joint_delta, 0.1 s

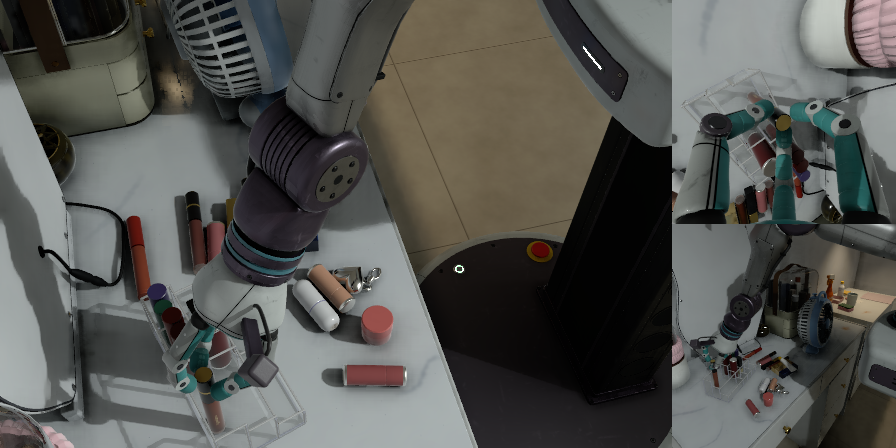R joints -26 64 93 -10 61, 527 229 107, 48 23 -85, 75 -60 26, 18, tips 0 -17 123, 11 7 121, -15 9 123. Torso joints 696. Camera 487 549 723, -14 -58 -80, -97 24 -1

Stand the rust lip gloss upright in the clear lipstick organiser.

R500500500500500504t500498500i503502501m499501500
